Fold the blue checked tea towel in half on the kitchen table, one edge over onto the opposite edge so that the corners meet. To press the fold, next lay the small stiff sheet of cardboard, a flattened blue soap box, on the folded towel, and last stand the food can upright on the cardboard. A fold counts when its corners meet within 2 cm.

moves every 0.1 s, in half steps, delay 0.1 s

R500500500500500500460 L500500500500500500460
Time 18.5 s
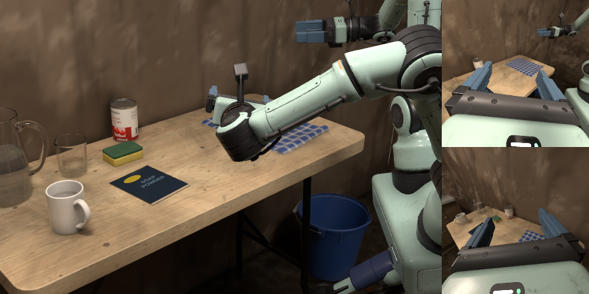C526 R554598643401509510510496599094e615548577 L512601522501508600598517498094e578563459

R511516501502494495460 L508508517495502502460
R525542503507482484460 L521522545487506505460
R543572507514470474472 L537538583479512508468
R557594511518462466500 L550550613471514511500
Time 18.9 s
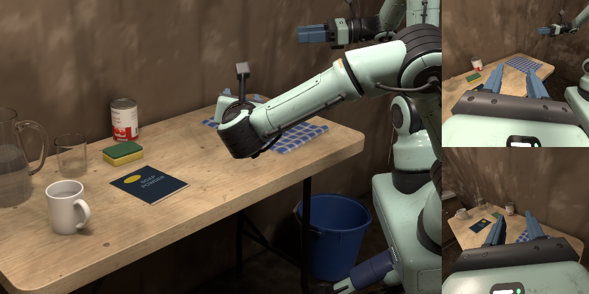C526 R556602643401513505504493600029e615548579 L514603525503512599598519495035e579563460

R566608510519456463500 L557560630464518512500
R569612507521454459500 L559564635460518515500
R569616507521452459500 L560564638460518515500
R566620506522454457500 L560564638460518515500
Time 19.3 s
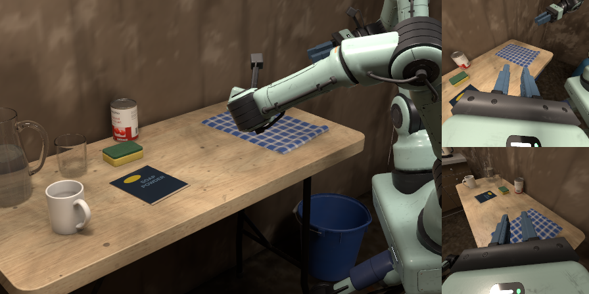C526 R567619645408535484477483596026e612551594 L523613546511532594595523481026e579561464

R561624506521454459500 L561564636460518515500
R554630503522454457500 L561564636460518515500
R543634498521454459500 L559564635462518516500
R530640492521454459500 L559562635462518516500
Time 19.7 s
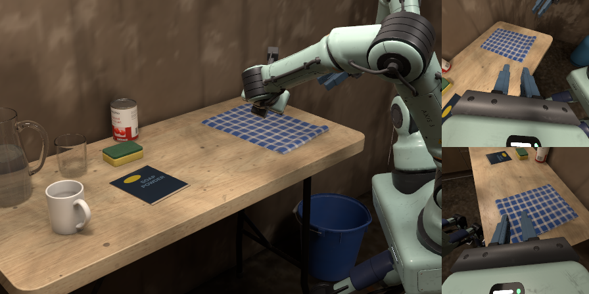C526 R577640646425558467449481584026e611557607 L533624569517553583590525465026e574561473

R517630488518460466500 L557564634460518515500
R504608486514470474500 L556568631460518515500
R498572490510482483500 L554578626460518515500
R496538494 L553590619463518514500
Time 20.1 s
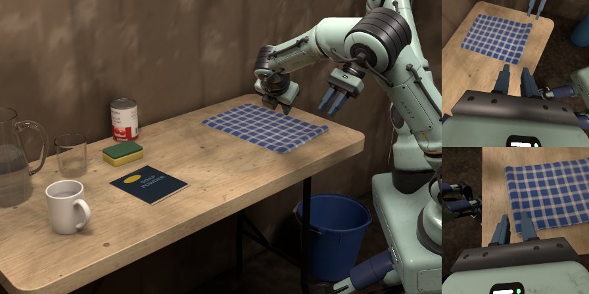C526 R580662643447574459428485568026e607563617 L544636594521574564583522448026e570565498

L548604606463518514500
L542618592466516513500
L531620567470514513500
L520608542478510510500
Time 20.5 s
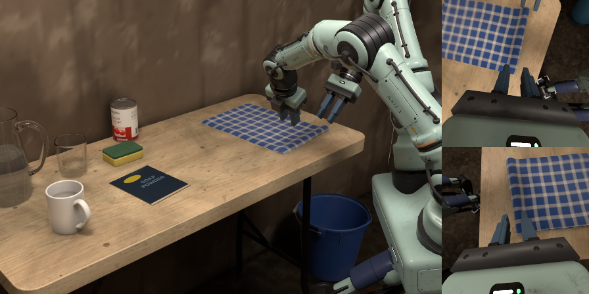C526 R580664643449576460427486566026e607563617 L551652609520586547576516438026e571571518

L512576521
L505542509495502502500
hold
hold
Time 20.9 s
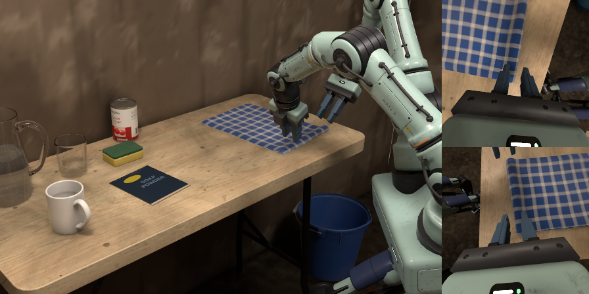C526 R580664643449576460427486567026e607563617 L553665614519590540574514434026e572579529

hold
R499518502500498500500 L500518500
R499536502 L499536502
R498548504 L499548502500498500500
R498546504 L499546502
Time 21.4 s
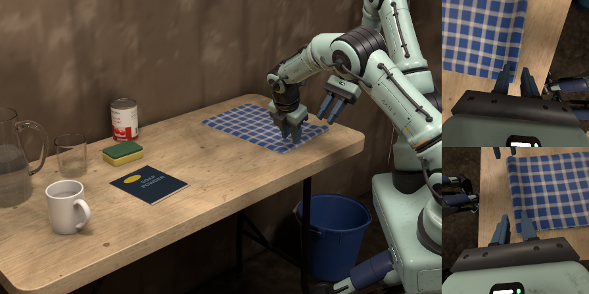C526 R580666643449576459426486566026e607564619 L553667614519590540574514434026e571580530

R499538502 L500538500
R500530500 L501530498
R500520500 L500520500
hold
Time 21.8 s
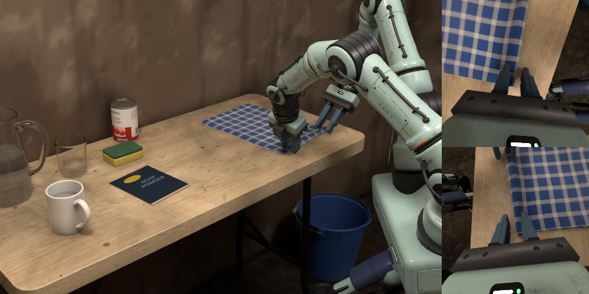C526 R579673644449576459426486566026e605568624 L553674614519590540574514434026e569583532

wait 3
R502506501
R502504501
hold
hold
L500508500
L500506500
hold
hold
R502504501499500497474 L500506500498500499474
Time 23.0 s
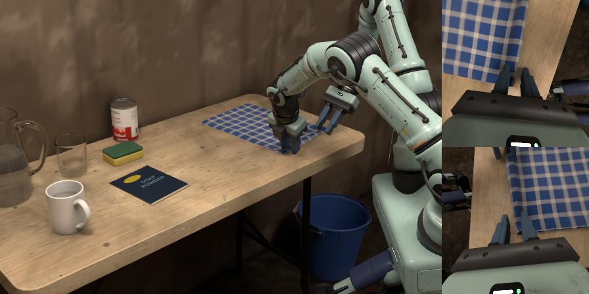C526 R579673644449575459426485566026e605568624 L553674614519589541574514434026e569584532

hold
hold
hold
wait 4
L501492498
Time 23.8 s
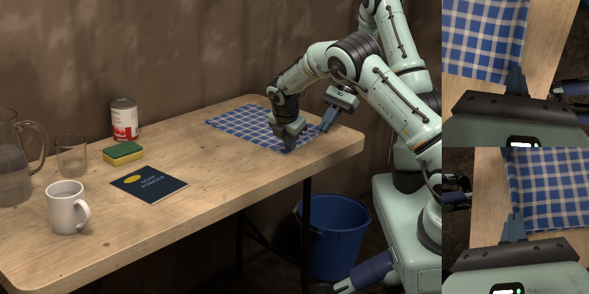C526 R579673644449576459426486566002e605569624 L553674614519589541574514434000e569583532

L501478498
L501464498
L498460499
L500470500
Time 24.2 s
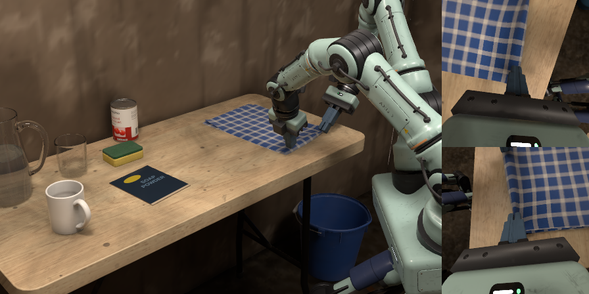C526 R579673644449576459426486566002e605569624 L553670614519590540574514434000e570582531

hold
hold
hold
hold
L503504499504500506528
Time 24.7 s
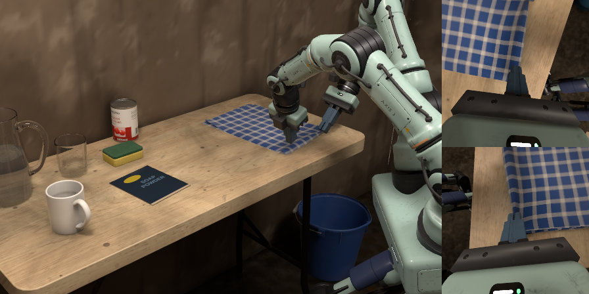C526 R579673644449576459426486566002e605569624 L553667614519590540574514434000e571580531

L504506495507500510500
hold
L503502497505500504500
hold
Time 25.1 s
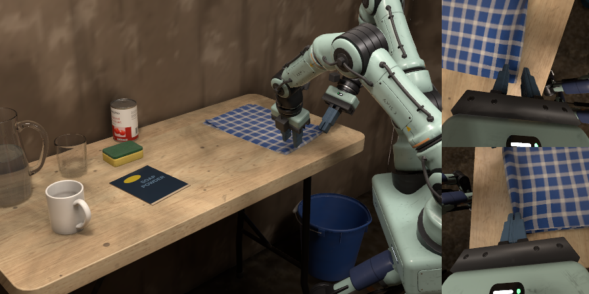C526 R579673644449576459426486566002e605569624 L553668613515589542574518435028e572579529

hold
hold
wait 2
L497516501
L497532503
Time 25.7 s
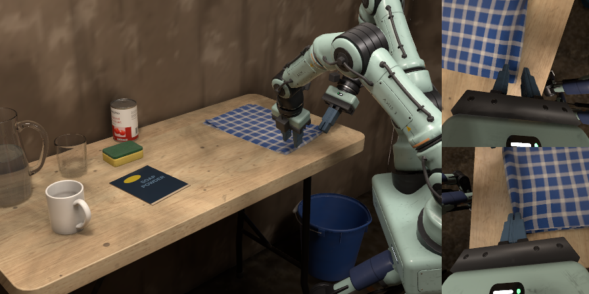C526 R579673644449576459426486566002e605569624 L553668613515589543574519435028e572578529

L497540503
L499534502
L500522500
hold
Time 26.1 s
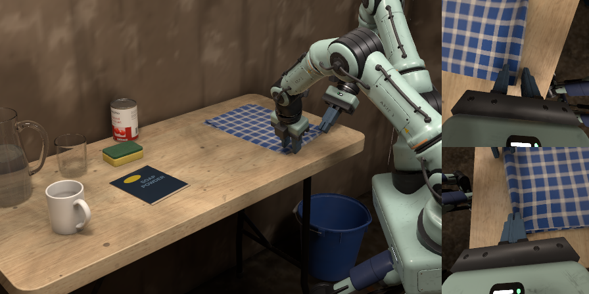C526 R579673644449576459426486566002e605569624 L553673613515589543574519435028e570581530

hold
hold
L500506500500500500472
hold
hold
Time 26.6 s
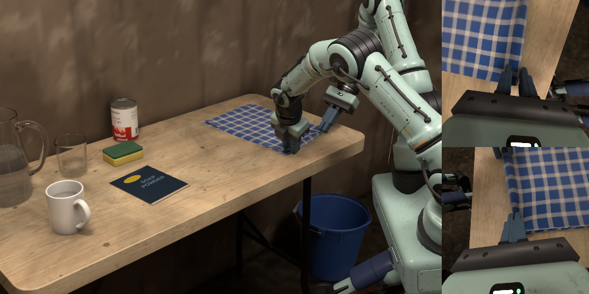C526 R579673644449576459426486566002e605569624 L553674613515589543574519435006e570581530

hold
hold
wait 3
R501504503501500498524 L498504499497500501524
R501502503 L498502499
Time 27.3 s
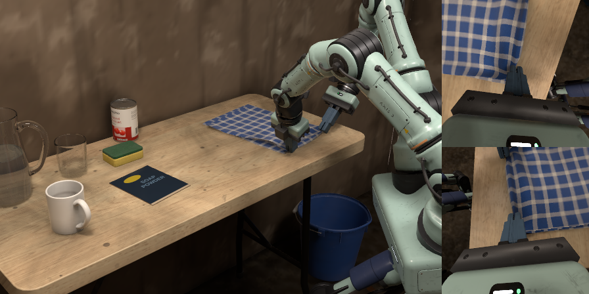C526 R579673644449576459426486566002e605569624 L553674614515589544574519435003e570581530

R501496503 L500496500
R504482500500500500500 L502484496
R506466501 L502466495
R505450502 L500444496
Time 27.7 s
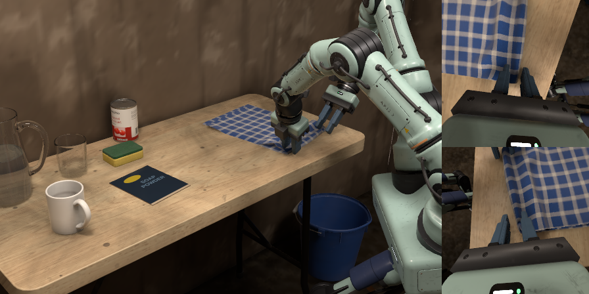C526 R579672644449576459426486566026e605568623 L553673613515589543573519435026e570581531

R499444506500502500500 L499436497
R469448523498510499500 L501450498
R431456541494520499500
R386470551491530500500 L500492500
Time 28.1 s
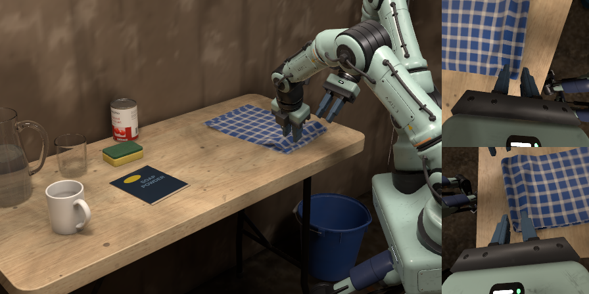C526 R578663646448576460428487568026e607564619 L553663613515589543573519435026e573577528

R358482551488538501500
R340494546488542501500
R336498541488544501500e474522519
R334502541488544501500
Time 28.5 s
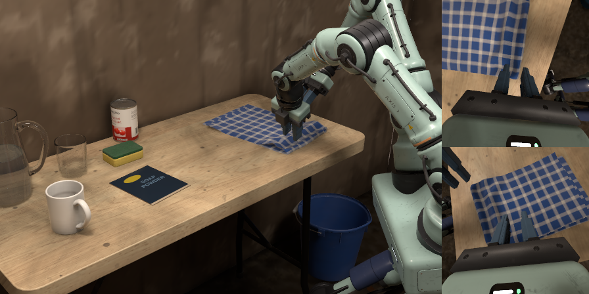C526 R551660655440573468446492584026e602567620 L553663613515589543573519435026e573576528

R336504546490546502500
R345514555490544502500
R358522560491540500500
R388528561493532501500
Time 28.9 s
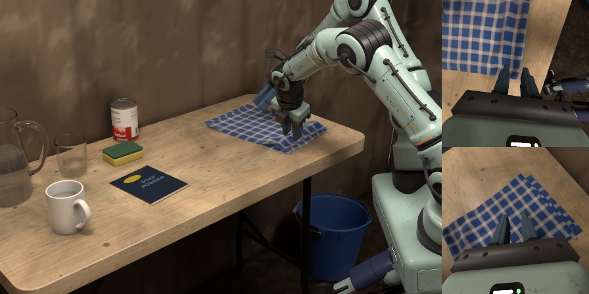C526 R525662664433571479468498595026e595574625 L553663613515589543573519435026e573576528

R418526555496524500500
R455520536497514501500
hold
R495504506
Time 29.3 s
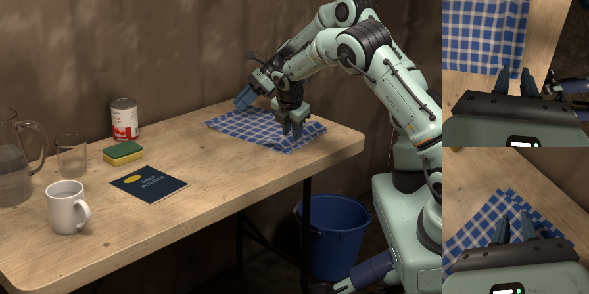C526 R515665670431571484478500598026e590580629 L553663613515589543573519435026e573576528

hold
hold
R500520500
R500536500
R502548501
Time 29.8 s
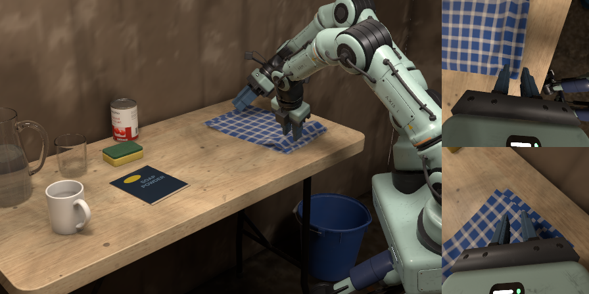C526 R514666671431571485478500598026e590581629 L553663613515589543573519435026e573576528

R499542502
R496526509
R490512517
R487504525
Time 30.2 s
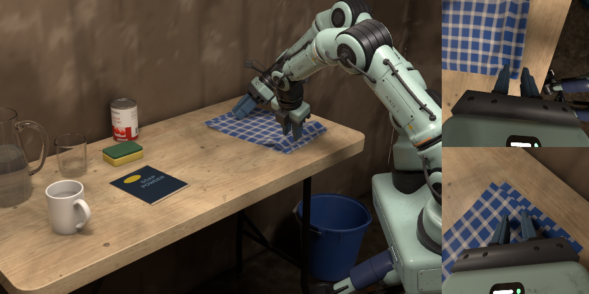C526 R514673671431571485478500598026e588586632 L553663613515589543573519435026e573576528

R485504528
R485504528
R488504527
R491504520
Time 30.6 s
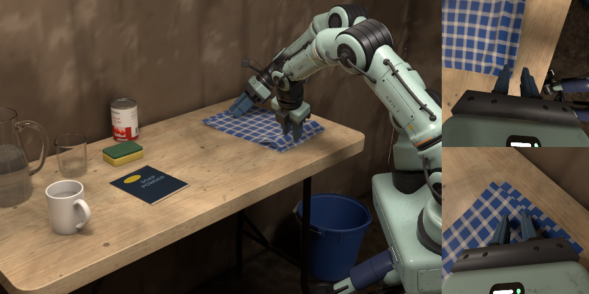C526 R512673675431571485478500598026e587589633 L553663613515589543573519435026e573576528

hold
hold
hold
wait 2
L487508518500502500514
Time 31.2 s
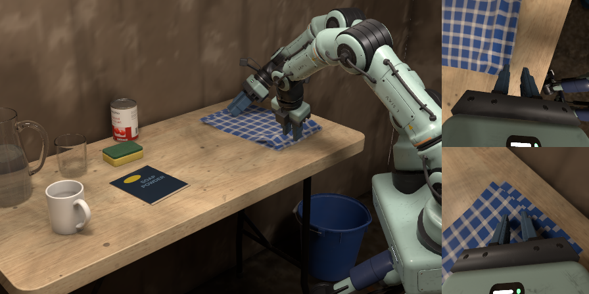C526 R511673678431571485478500598026e586591634 L553663613515589543573519435026e573576528

L474514537
L465524552500504500500
L464528554
L472532542
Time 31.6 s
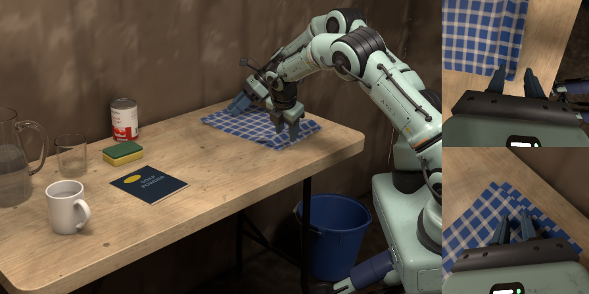C526 R511673678431571485478500598026e586591634 L549665619515589542572519434040e572581532

L479536528
L488536517
L491534509
L496522505
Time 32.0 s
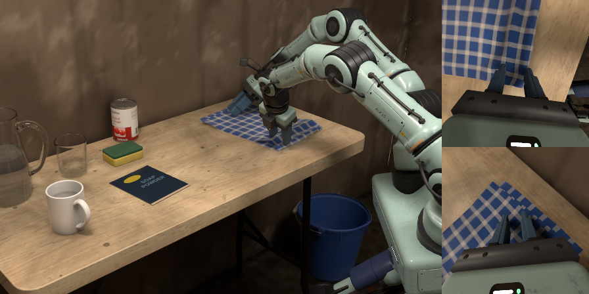C526 R511673678431571485478500598026e586591634 L546671623516589542572519433040e570590537

R499504502 L497514501
R497504507
R494504513
R492504518
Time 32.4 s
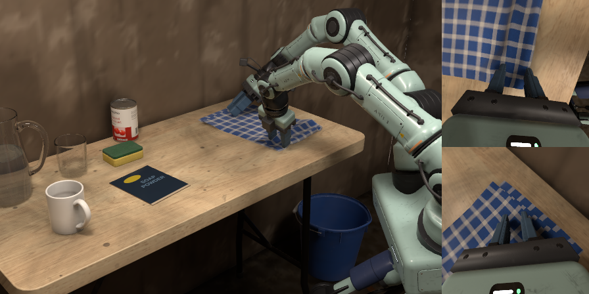C526 R511673678431571485478500598026e586591634 L545672624516589543572519434040e569591538

R489504519
R488504521
R491504520
R493504515
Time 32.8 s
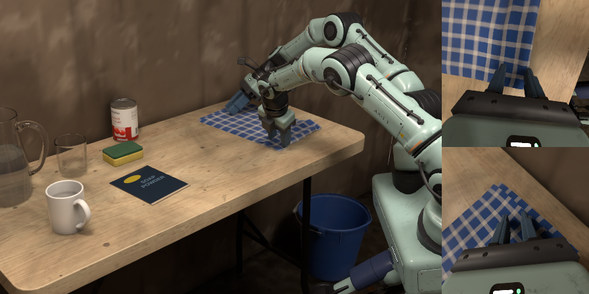C526 R509673681431571485478500598026e585595635 L545673624516589543572519434040e569591538

hold
hold
hold
R498504505
R495502506
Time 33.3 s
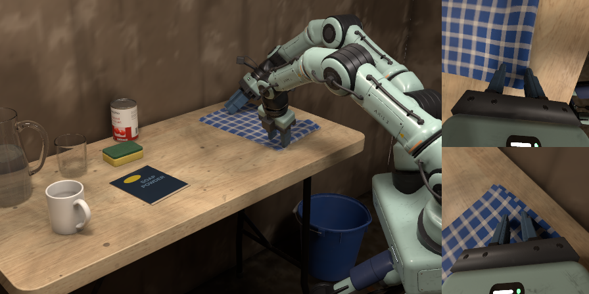C526 R509673682431571484478500598026e584596636 L545672624516589543572519434040e569591538

R495492506 L500508500497502497500
R499478502 L500508500494502493500
R519450487501492498500 L500508500491500491500
R548430467501482498500 L500508500491500491500
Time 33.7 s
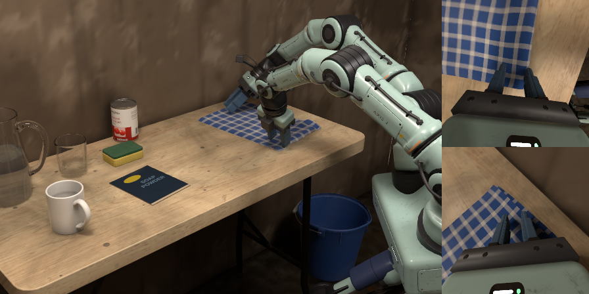C526 R508671683431571485478500598026e584596636 L545673624518589541572516433040e569592538

R590434451502470496500 L500508500491500491500
R626454441502462495500 L500508500491500491500
R650476437502458495500 L500508500492500490500
R662488435502456495500 L500510500492500490500
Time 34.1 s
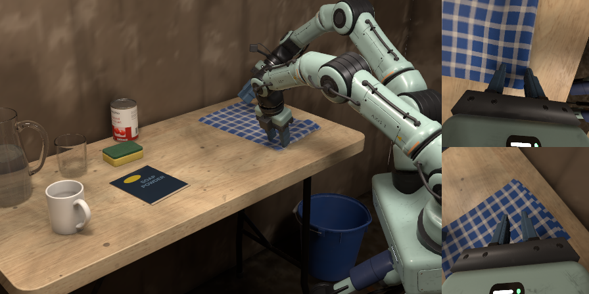C526 R523661675436572475463499593026e590585632 L545673624523590537573509432040e568597541

R666494435502454495500 L498510499492500490500
R664498434501454494500 L500510500491500491500
R659506432501456494500
R647516429501460494500 L500508500
